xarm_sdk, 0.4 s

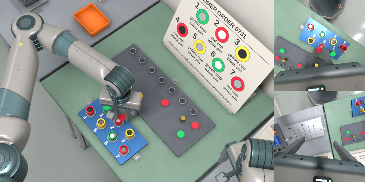R 662 38 216, 0 0 -100, 0 100 0, 128. L 433 387 67, 0 0 -100, -89 45 0, 26. Camera 323 -109 1267, 14 43 -89, 96 -30 1
right.set_servo_cartesian([661.7, 38.3, 216.2, -179.9, -0.1, 180.0])
right.set_gripper_position(850)
left.set_servo_cartesian([433.3, 387.3, 67.2, -179.8, 0.1, -117.0])
left.set_gripper_position(175)

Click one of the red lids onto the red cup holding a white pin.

right.set_servo_cartesian([662.0, 38.4, 216.0, -179.8, -0.1, 180.0])
left.set_servo_cartesian([420.3, 391.6, 61.2, -180.2, -0.1, -117.0])
left.set_gripper_position(97)
